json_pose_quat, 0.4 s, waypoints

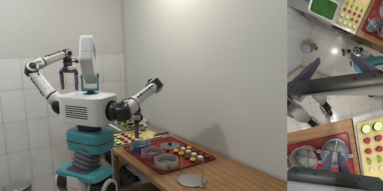R 462 -78 926, -1 0 -100, 79 61 -1, 20. L 299 395 1286, 0 0 -100, 0 -100 0, 128. Base. Camera -1226 -1109 1568, 86 49 -17, 49 -87 -3
{"right": {"position": [0.462, -0.078, 0.926], "rotation": [0.003, -0.441, -0.898, 0.003], "gripper": 0.020}, "left": {"position": [0.299, 0.395, 1.286], "rotation": [0.000, 1.000, 0.000, 0.001], "gripper": 0.128}, "base": [0.000, 0.000, 0.000]}

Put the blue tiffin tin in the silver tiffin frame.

{"right": {"position": [0.466, -0.081, 0.844], "rotation": [-0.001, -0.442, -0.897, 0.002]}, "left": {"position": [0.299, 0.395, 1.285]}}
